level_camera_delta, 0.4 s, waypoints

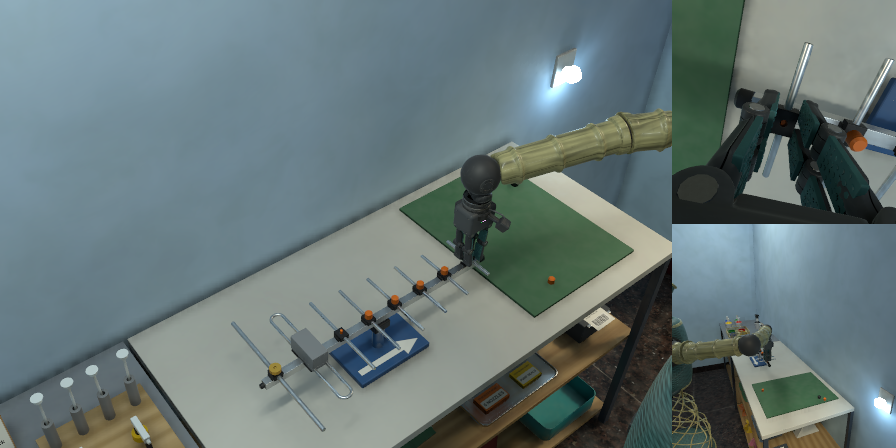R 305 1277 1329, 0 100 0, -80 0 -60, 21. Base. Camera 2231, 0 67 75, 100 0 0

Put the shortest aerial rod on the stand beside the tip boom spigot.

R500511500500500500479 B500500500
